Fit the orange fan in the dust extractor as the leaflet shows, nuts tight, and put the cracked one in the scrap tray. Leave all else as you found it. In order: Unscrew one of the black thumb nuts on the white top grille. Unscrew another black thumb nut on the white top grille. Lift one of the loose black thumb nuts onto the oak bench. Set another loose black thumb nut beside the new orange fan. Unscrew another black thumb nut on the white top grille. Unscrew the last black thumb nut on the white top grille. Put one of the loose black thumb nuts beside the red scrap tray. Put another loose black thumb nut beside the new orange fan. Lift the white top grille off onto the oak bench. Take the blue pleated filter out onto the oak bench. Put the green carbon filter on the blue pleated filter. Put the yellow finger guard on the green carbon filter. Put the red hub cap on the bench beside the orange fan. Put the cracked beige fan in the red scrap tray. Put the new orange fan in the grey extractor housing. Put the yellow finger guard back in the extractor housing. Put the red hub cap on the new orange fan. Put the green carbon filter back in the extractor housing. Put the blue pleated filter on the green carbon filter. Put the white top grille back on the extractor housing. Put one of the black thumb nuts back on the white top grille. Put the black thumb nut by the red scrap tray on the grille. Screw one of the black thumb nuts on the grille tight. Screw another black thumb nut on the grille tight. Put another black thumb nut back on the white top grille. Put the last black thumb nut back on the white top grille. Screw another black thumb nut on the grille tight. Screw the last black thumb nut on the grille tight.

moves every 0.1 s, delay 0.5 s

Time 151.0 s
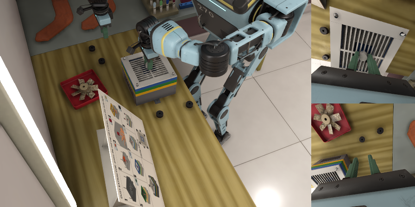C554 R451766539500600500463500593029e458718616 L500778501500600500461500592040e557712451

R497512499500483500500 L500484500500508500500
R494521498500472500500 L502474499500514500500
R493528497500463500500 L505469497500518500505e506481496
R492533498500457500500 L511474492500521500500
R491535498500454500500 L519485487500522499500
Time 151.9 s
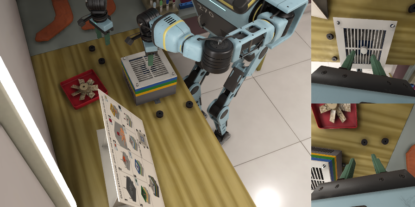C554 R449776538500600500425500566048e458721615 L502767500499600500483500599048e558707450

R494522498500469500500 L540517473500524500500
R497514499500480500500 L540517473500524500500
R498507499500490500500 L539521475500526500500e540510480
L536526477500527500500e538510484
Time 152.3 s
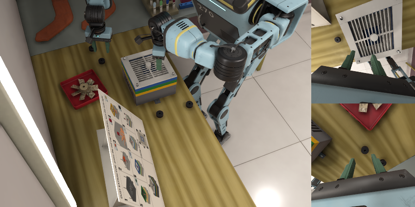C554 R445792537500600500400500503048e458726613 L515767492500600500517500598048e568706441

L530533480499528500500
L524538483499528500500
L517541489500526500500
L510539494500523500500
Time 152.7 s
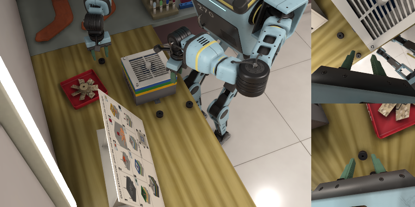C554 R443800536500600500407500463048e458729610 L534776479499600500556500583048e589711427

L504530498500517500500
L500520500500510500500
L499510500499505500500
hold
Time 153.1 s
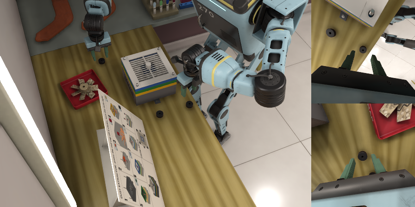C554 R443800536500600500407500463048e458729610 L545792472500600500584500554048e601719423

L500500500500500500500
hold
hold
R501507501 L500506499
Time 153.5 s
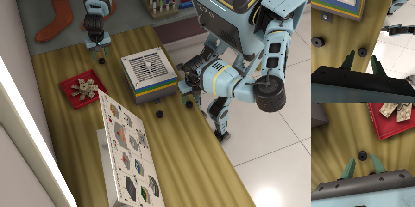C554 R442800536500600500407500463048e458729610 L546801471500600500592500539048e601724423

R501514501 L500513499e498504501
R501517501 L500516499
R501515500 L499514498
R501510501 L499510499
R501505500 L500505500
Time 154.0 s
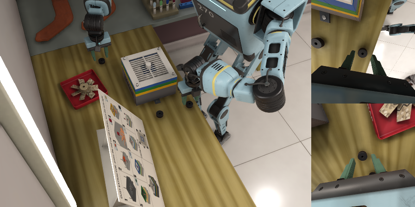C554 R443801536500600500407500463048e458730610 L546803471500600500592500538048e601725423

hold
hold
R500500500500500500460 L500500500500500500460
R500500500500500500460 L500500500500500500460
